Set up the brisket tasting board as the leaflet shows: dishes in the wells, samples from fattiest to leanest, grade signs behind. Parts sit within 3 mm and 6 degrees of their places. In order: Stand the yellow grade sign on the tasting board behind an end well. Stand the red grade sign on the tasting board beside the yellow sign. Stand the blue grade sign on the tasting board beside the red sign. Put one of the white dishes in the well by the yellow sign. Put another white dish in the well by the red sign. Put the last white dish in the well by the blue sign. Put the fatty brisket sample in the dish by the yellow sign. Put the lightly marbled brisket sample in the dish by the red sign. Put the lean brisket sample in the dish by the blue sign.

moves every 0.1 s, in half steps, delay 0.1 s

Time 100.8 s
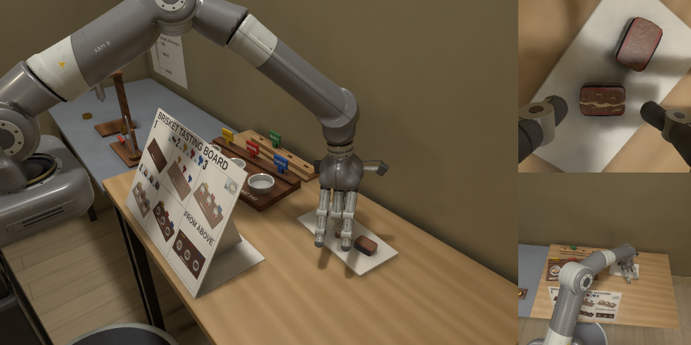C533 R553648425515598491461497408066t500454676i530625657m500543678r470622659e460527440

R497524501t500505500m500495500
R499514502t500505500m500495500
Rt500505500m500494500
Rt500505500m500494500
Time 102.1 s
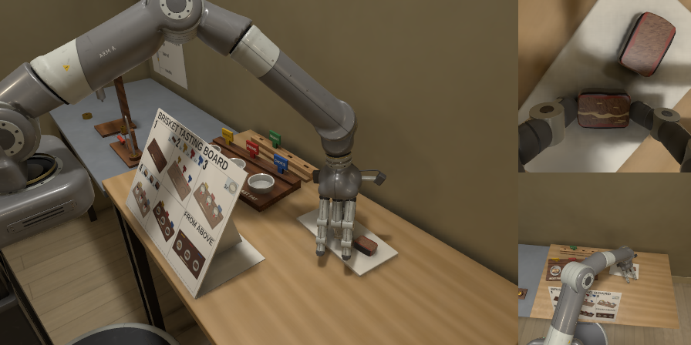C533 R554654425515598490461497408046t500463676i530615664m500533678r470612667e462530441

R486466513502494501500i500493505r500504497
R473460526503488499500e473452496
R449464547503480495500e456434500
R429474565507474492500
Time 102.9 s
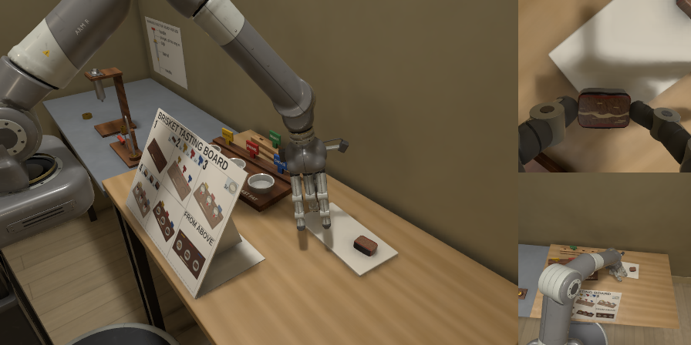C533 R535643443524597501488504401046t500464676i530607671m500533678r470611668e446508440

R427494569502464492500
R428492567500464496500
R427492569497464501500
R427492569494464503500
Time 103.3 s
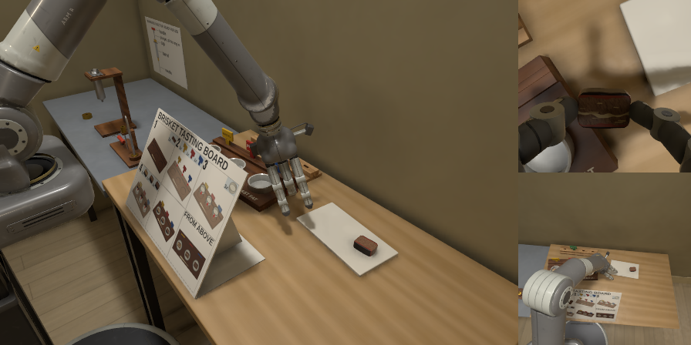C533 R519641459529595510516506401046t500464676i530607671m500533678r470611668e437499437

R429492570491464504500
R429494570489464507500
R427492573489466510500
R426492575490466508500
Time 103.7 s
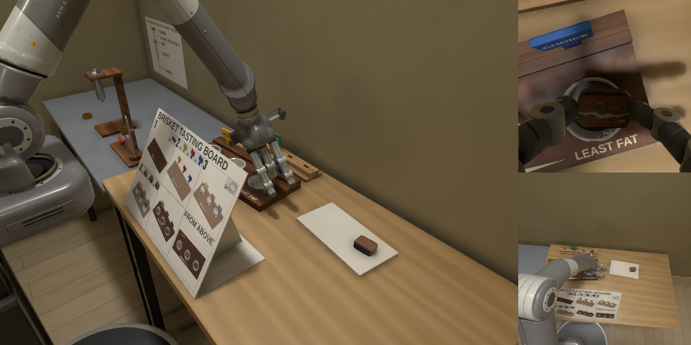C533 R503640474523597511543500410046t500464676i530607671m500533678r470611668e429496443

R423494576492468507500
R424500574493472505500
R435514564495478504500
R447526550499486502500
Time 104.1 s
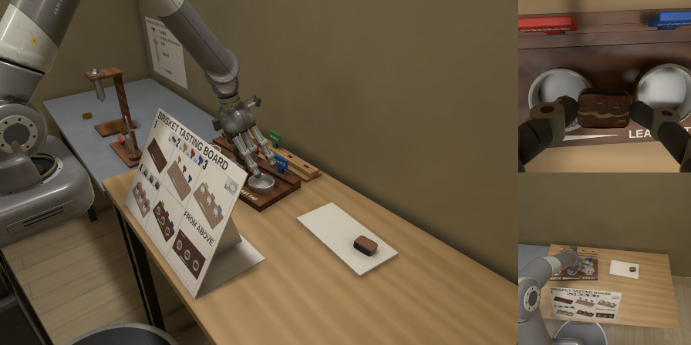C533 R486639491516598509563497422046t500464676i530607671m500533678r470611668e420496450

R472524528
R490516508500498500500e510506503
Re511502497
R504502498502500501500
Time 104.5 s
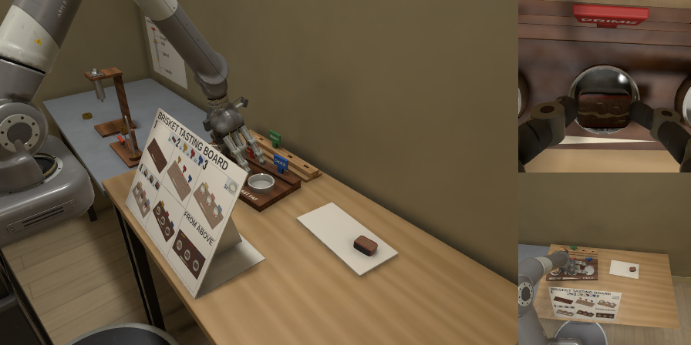C533 R478644498515598509568496427046t500464676i530607671m500533678r470611668e419498454

R500500500
hold
hold
R500504500
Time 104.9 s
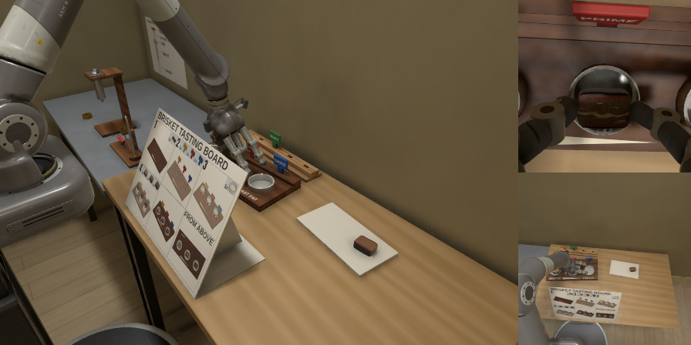C533 R479644498515598510568497427046t500464676i530607671m500533678r470611668e420498454

R500510500
R500512500
R500512500
R500508500
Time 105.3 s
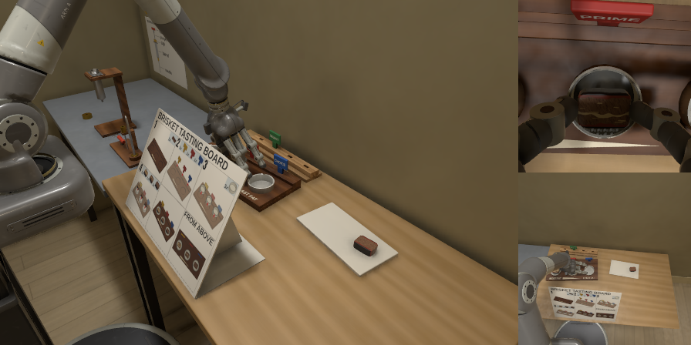C533 R479646498515598510568497427046t500464676i530607671m500533678r470611668e421499454

hold
R501500498
hold
hold
R500500500
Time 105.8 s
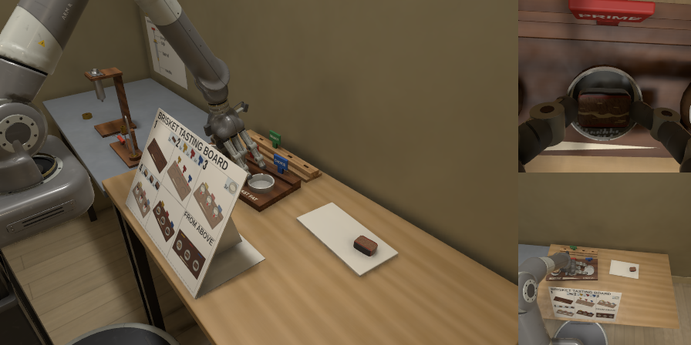C533 R479647498515598510568497427046t500464676i530607671m500533678r470611668e422500455

Rt500503499i500499500m500495499r500502498
Rt500501500m500498500r500501499
R500498500t500499500i500501500m500501500r500501500
Rt500498500i500501500m500502500
R500496500t500496500m500503500
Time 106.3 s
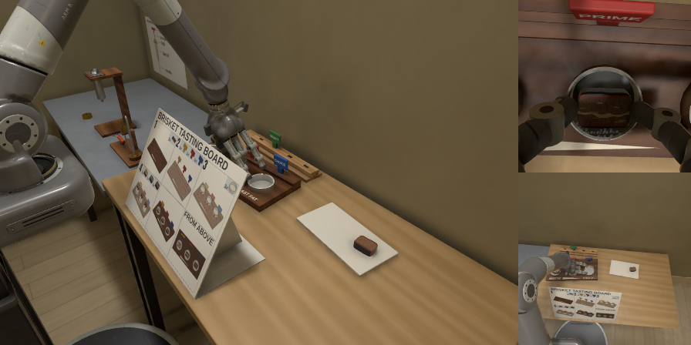C533 R479647498515598510568497427048t500463676i530607670m500534679r470609670e422500455

R500494500t500495500m500504500r500501499
R500492500t500494500i500508494m500508500r500508495
R500490500i500512491m500506500r500511492
R500488500i500513490r500512491
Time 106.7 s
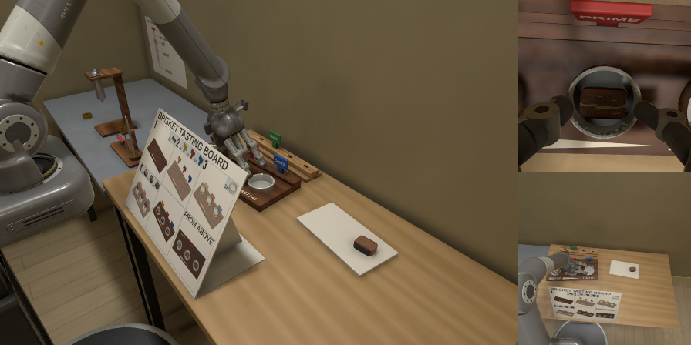C533 R479646498515598510568497427059t500458676i530610668m500540679r470613666e421499454

R500492500i500511491r500508493
R500496500i500508494r500504496
Rr500503497
hold
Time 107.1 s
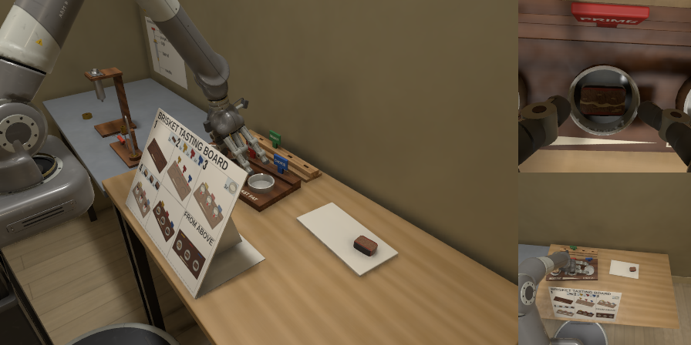C533 R479644498515598510568497427062t500456676i530624658m500542679r470620661e420498454

Rr500505496
Rr500505496
R502498497t500496500m500504500
R519490479501500498500t500495500m500505500
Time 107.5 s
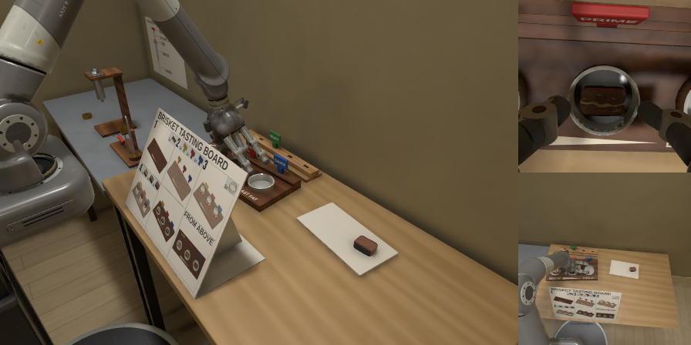C533 R479644498515598510568497427063t500456676i530624657m500542679r470624658e420498454

R541480457
R561482436504500498500
R571490426506500494500
R575496423505500491500
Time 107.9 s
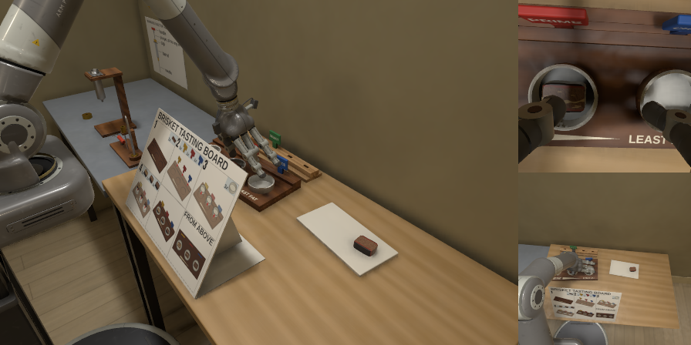C533 R489641487517598512568497427071t500452676i530624657m500546679r470623658e424496447

R575498423504500489500
R575498423504500489500
R575498423503500488500
R575498423500500488500
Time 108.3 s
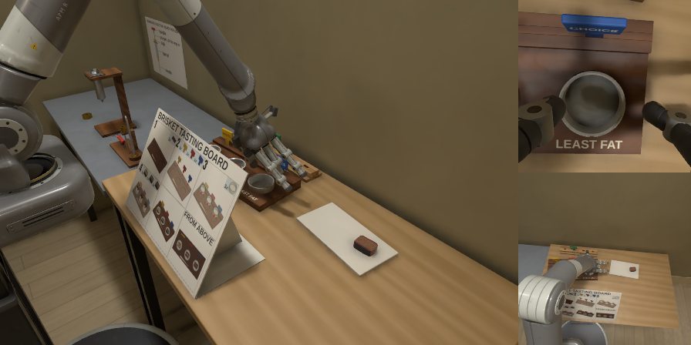C533 R506640470524596515568494427072t500451676i530624657m500546679r470623658e433496436

R574498425498502492500
R575496423497502494500
R575496423496500495500
R575496423
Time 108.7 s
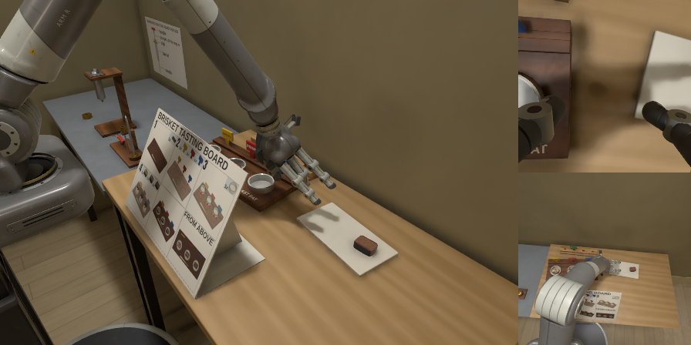C533 R522640453530594513567489427072t500451676i530624657m500546679r470623658e441498427

R575498423
R577498424501500503500
R578498423502500504500
R578496423507500504500e544536428
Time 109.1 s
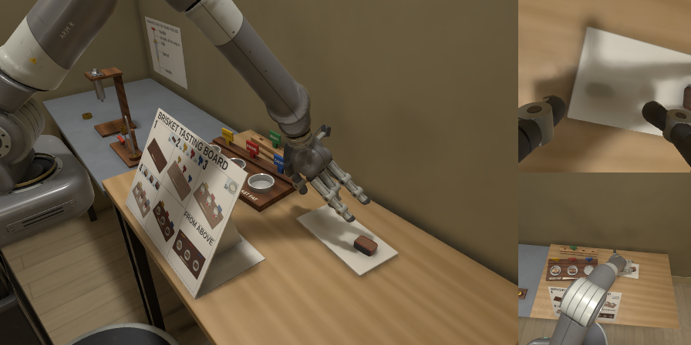C533 R539639436529595513568489427072t500451676i530624657m500546679r470623658e450502417

R576496422507498504500e544540424
R576500422508498502500e542546432
R574504425508500502500
R562518437506500501500
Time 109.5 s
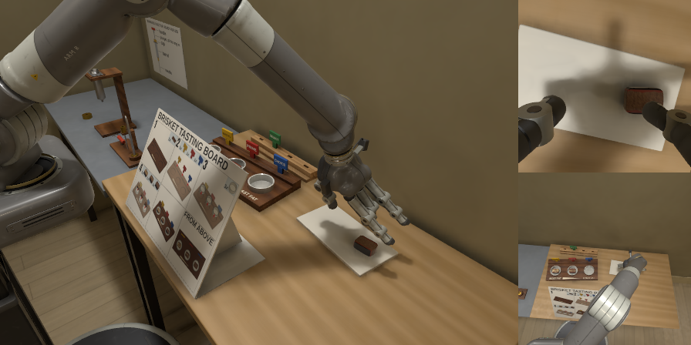C533 R556639419525595518569496428072t500451676i530624657m500546679r470623658e459511402

R550528450
R527526474
R508514493
hold
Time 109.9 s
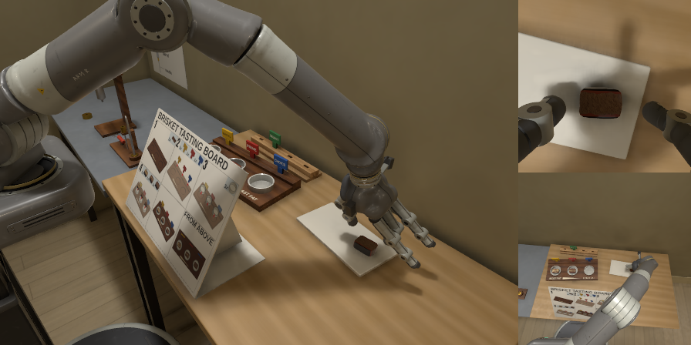C533 R565644410524595520569498428072t500451676i530624657m500546679r470623658e466522395

hold
R500500500501500498500
hold
hold
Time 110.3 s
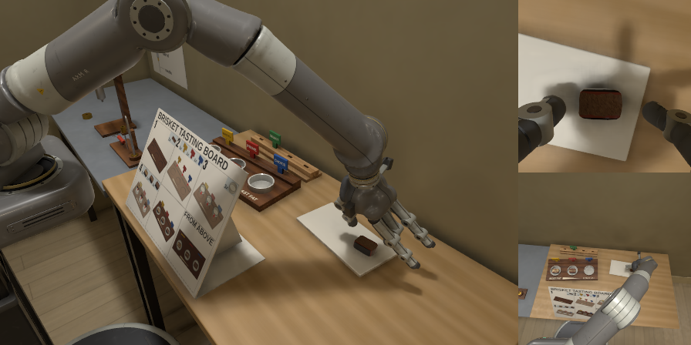C533 R565644410526594521569497428072t500451676i530624657m500546679r470623658e466522394

R497518501t500504500m500495500r500501499
R496538502t500505500
R497542501t500505500m500495500
R500534500t500505500m500494500r500502498
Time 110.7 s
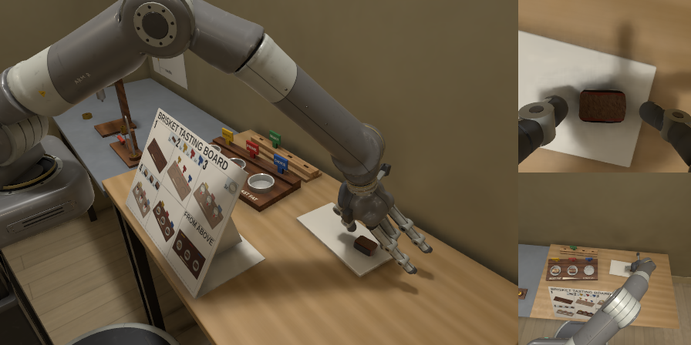C533 R564650411525594521569497428065t500454676i530624657m500543679r470623659e467524394

R500524500t500505500m500494500
R500514500t500505500m500494500
R500506500t500505500m500494500
Rt500505500m500494500
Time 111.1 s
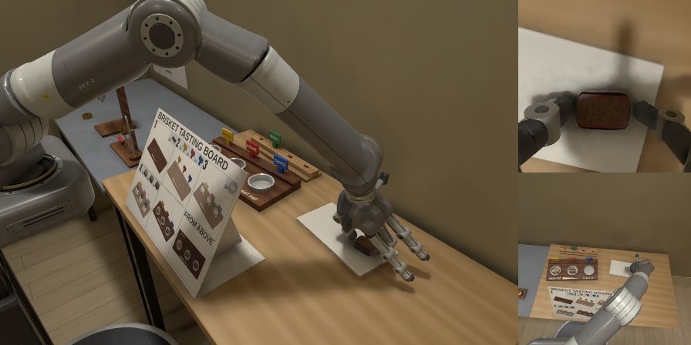C533 R564654411526594521569497428053t500460676i530624657m500536679r470622659e469528394

Rt500505500m500494500
Rt500502500m500498500
Rt500503499i500499501m500494498r500501499
Rt500504499i500496504m500492498r500498502
Rt500505499i500493506m500492498r500496504
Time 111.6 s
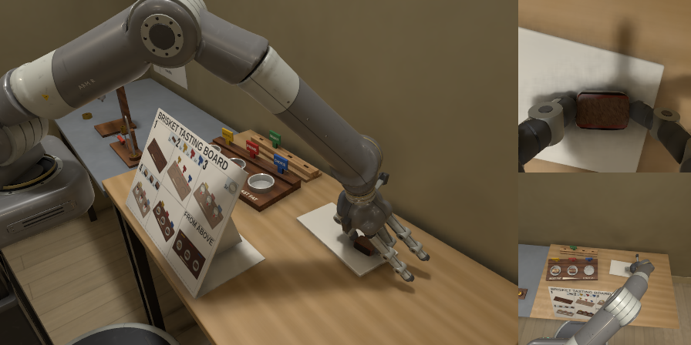C533 R564654411526594521569497428047t500462676i530624658m500533679r470622660e469528394

R500498500i500493506r500495504
R500494500i500494505r500495504
R500486500t500505499i500496503r500495503
R496478502
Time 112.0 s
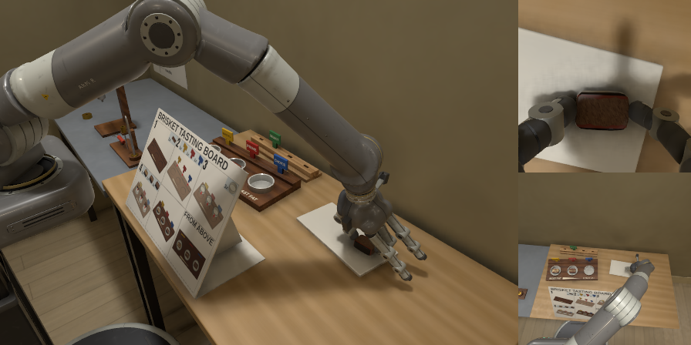C533 R564653411526594521569497428046t500462676i530617664m500532678r470616664e469527394

R487470511i500498501r500497502
R475462523498500499500i500497502r500494504
R456464544495502497500i500496503r500493504
R438472563491502495500i500495503r500495503
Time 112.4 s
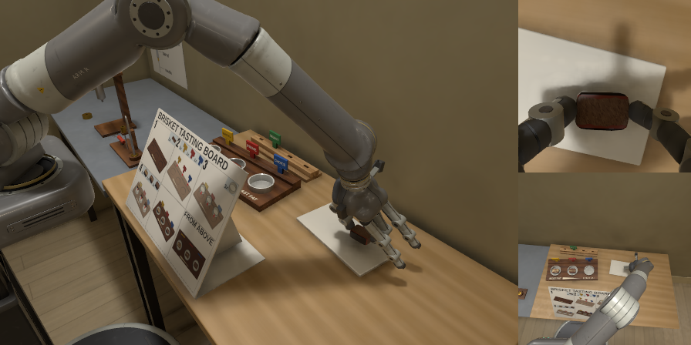C533 R561646414527594520569496427046t500463676i530613666m500532678r470610668e466521395

R429482574490502494500i500497502r500497502
R427488573491502492500
R425492572492502493500i500497501
R425492572495502497500
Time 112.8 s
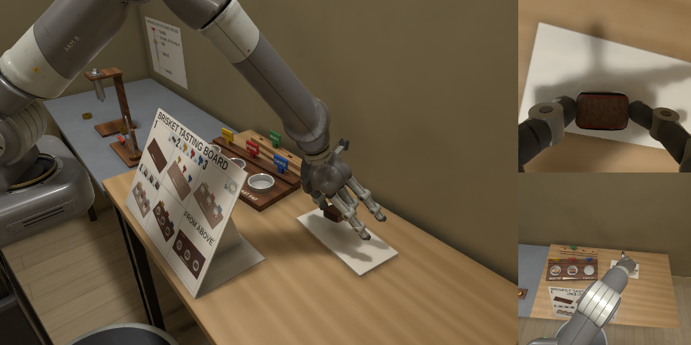C533 R545643430532594513567487427046t500463676i530609669m500532678r470606671e456508409

R427492573
R428492572501498503500i500499501
R429492570506498506500
R429490570508498507500
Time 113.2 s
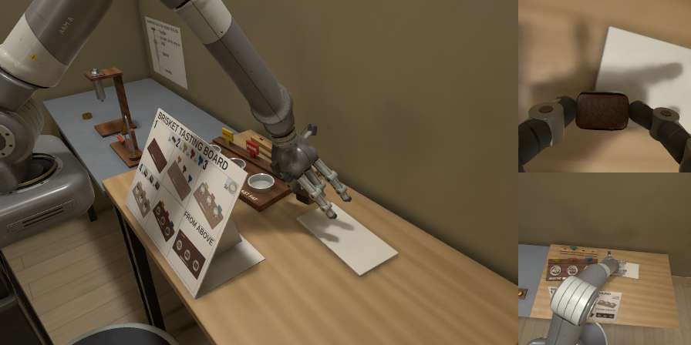C533 R529641446533594513567487427046t500463676i530606670m500532678r470606671e446501421

R429492570509498508500
R428492572509498508500
R428494572505498507500
R429498570504500505500
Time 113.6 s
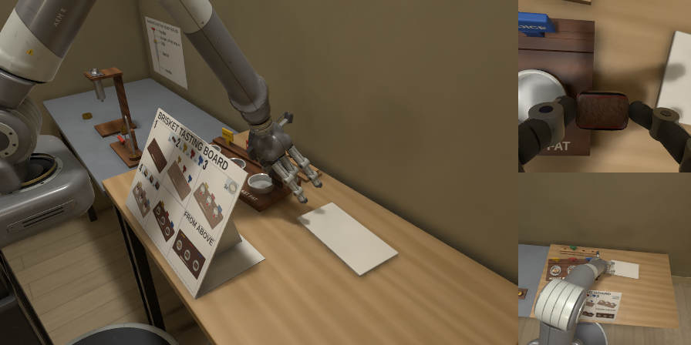C533 R513639461528594519568495427046t500463676i530606671m500532678r470606671e439496424

R439512561
R453526544501500503500
R477526524
R493516508
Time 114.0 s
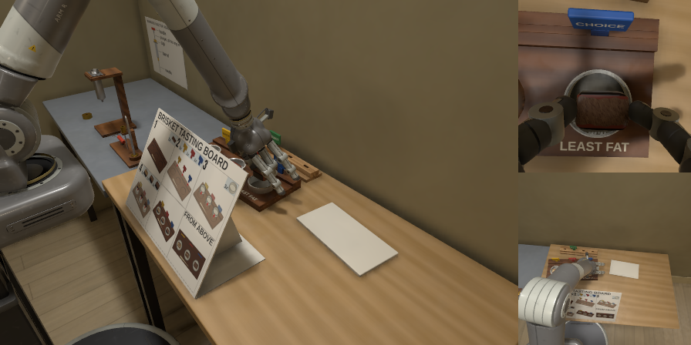C533 R501643473526595520568497427046t500463676i530606671m500532678r470606671e434495432

R500506500
hold
R500502500
hold
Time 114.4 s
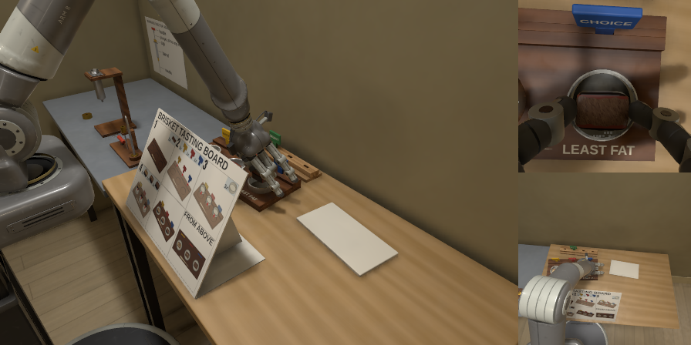C533 R501644474526595520568497427046t500463676i530606671m500532678r470606671e435496433

hold
hold
R500504500
R500508500
R500512500
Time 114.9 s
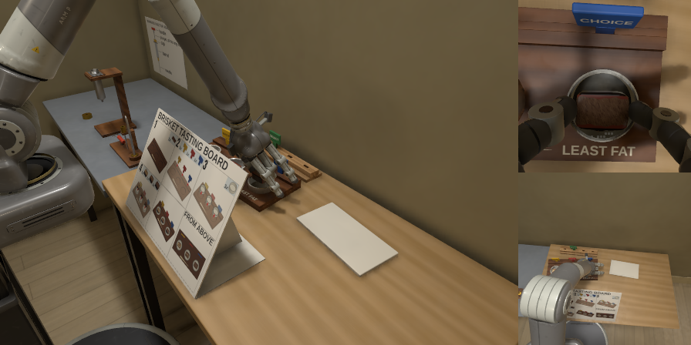C533 R501645474526595520568497427046t500463676i530606671m500532678r470606671e436497433

R500512500
hold
R500502500
hold
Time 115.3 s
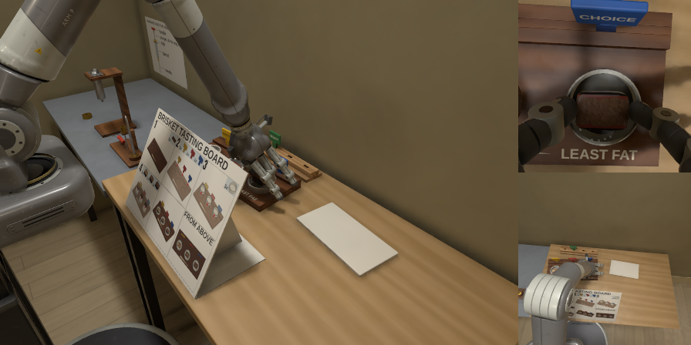C533 R501647474526595520568497427046t500463676i530606671m500532678r470606671e437498434

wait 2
Rt500502499m500497499
R501498498t500499500m500499500
Rt500498500m500502500
R500496500t500497500m500503500
R500494500t500496500m500504500
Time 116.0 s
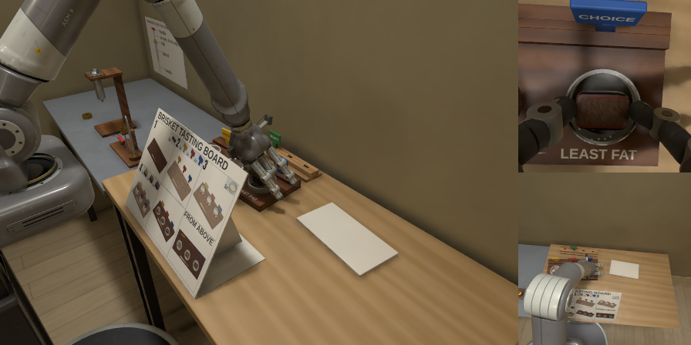C533 R501647474526595520568497427049t500461676i530606671m500534679r470606671e437498434

R498492499t500493500i500505497m500509500r500505497
R498490499t500496500i500512492m500507500r500512492
R500488500i500515490r500514490
Ri500513490r500512490
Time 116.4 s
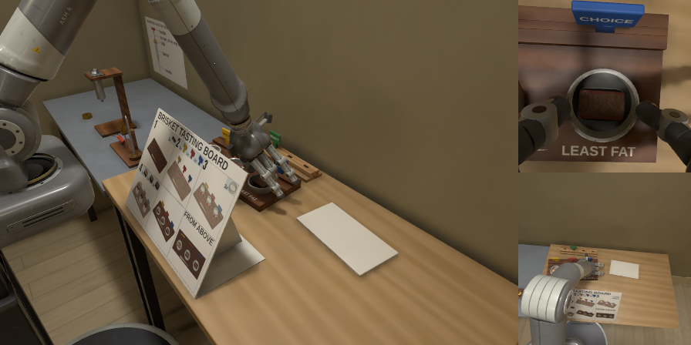C533 R501645474526595520568497427062t500456676i530613667m500541679r470613667e436497433

R499498502i500508493r500508493
Ri500505496r500506495
hold
hold
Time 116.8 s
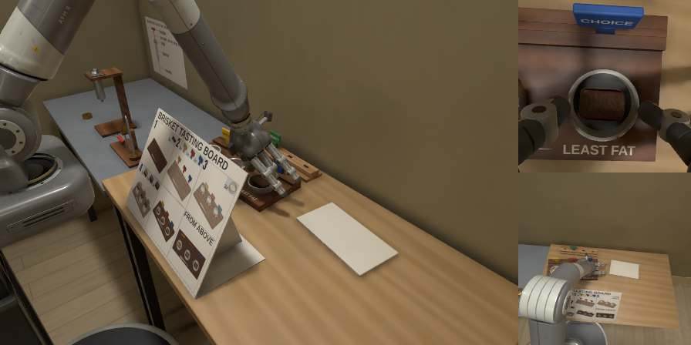C533 R501644474526595520568497427063t500456676i530622660m500542679r470624658e435496433

R497474498t500492500m500508500
R491448495t500491500m500509500
R482430487499500497500e446458478
R472426481498500496500e432454474
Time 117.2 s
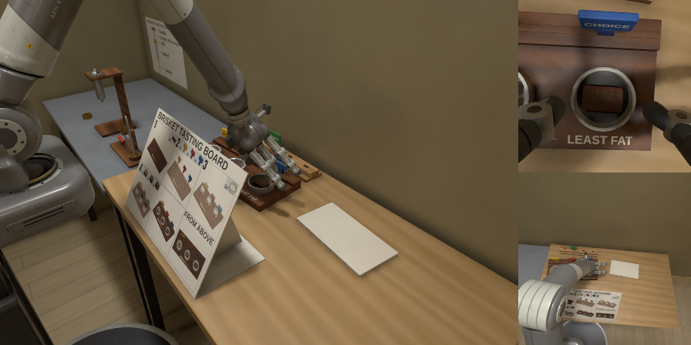C533 R499637473526594520568497427075t500450676i530625657m500548679r470625657e431493432

R465430480498500496500
R464438479498502496500
R471452483
R480468486498500499500
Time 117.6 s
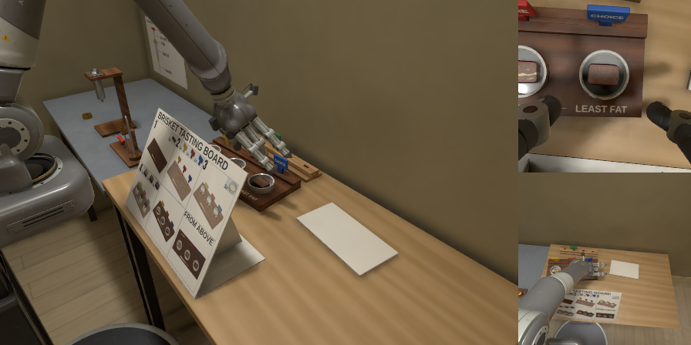C533 R491621468529594519567494426080t500447676i530625657m500550679r470625657e413482425

R491486492
hold
hold
hold
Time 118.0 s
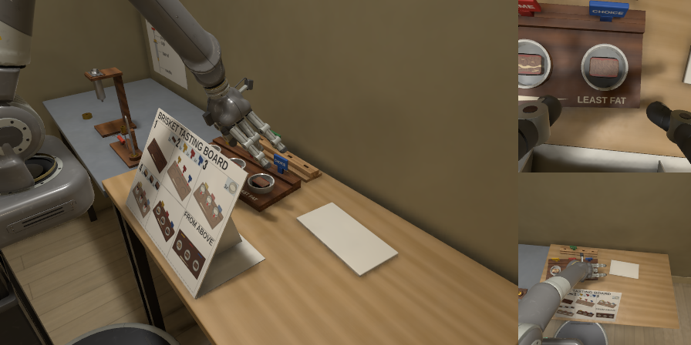C533 R490619467530594518567493426080t500447676i530625657m500550679r470625657e411481424

hold
hold
hold
hold
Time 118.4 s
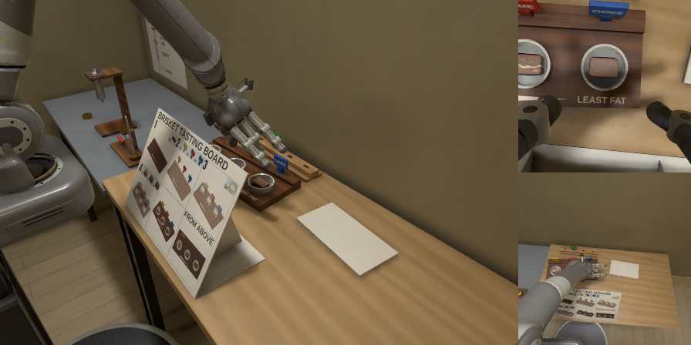C533 R490619467530594518567493426080t500447676i530625657m500550679r470625657e411481424

hold
hold
hold
hold
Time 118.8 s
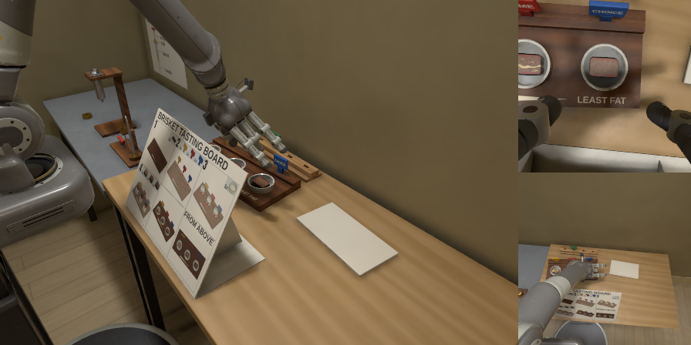C533 R490619467530594518567493426080t500447676i530625657m500550679r470625657e411481424

done
